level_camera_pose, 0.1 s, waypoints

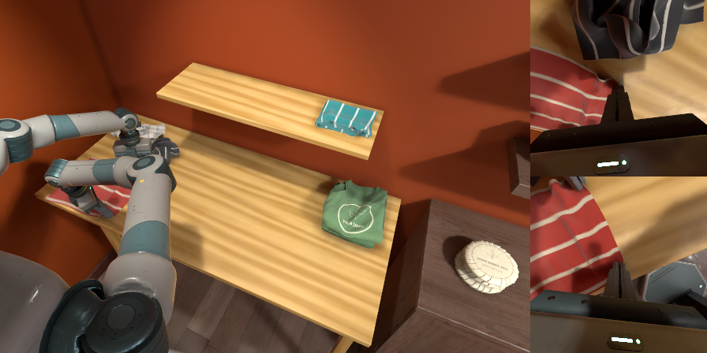R -551 967 693, 16 98 15, 56 3 -83, 2. L -476 967 872, 1 99 -16, 99 1 14, 2. Base. Camera 983, 1 74 67, 100 -2 0
R362742423516598515556503417002 L381742468501599484599501514002 B500500500

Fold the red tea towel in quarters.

R366739422515598514556503417000 L385739466501599484599501514000
